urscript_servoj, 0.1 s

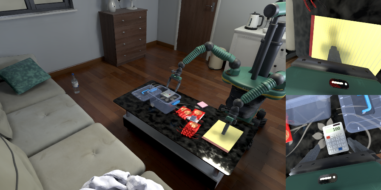R joints 65 56 22 81 7 27 -57, 508 -609 229, 47 -4 -88, -7 -100 0, 110. L joints 5 67 33 75 102 -31 -22, 701 60 183, 49 0 -87, -87 0 -49, 0. Torso joints 269. Base. Camera 1889 335 1238, -59 -59 -55, -71 71 0
servoj([1.1342, 0.9751, 0.3826, 1.4152, 0.1279, 0.4668, -1.0004]) # right
rq_move(0) # right
servoj([0.0802, 1.1742, 0.5731, 1.3054, 1.7845, -0.5391, -0.3920]) # left
rq_move(255) # left
set_torso([0.269])
set_base([0.000, 0.000, 0.0000])

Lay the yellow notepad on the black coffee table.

servoj([1.1354, 0.9734, 0.3837, 1.4175, 0.1284, 0.4658, -1.0009]) # right
servoj([0.0762, 1.1849, 0.5658, 1.2999, 1.7773, -0.5335, -0.3864]) # left
rq_move(254) # left
set_base([0.018, 0.000, -0.0003])
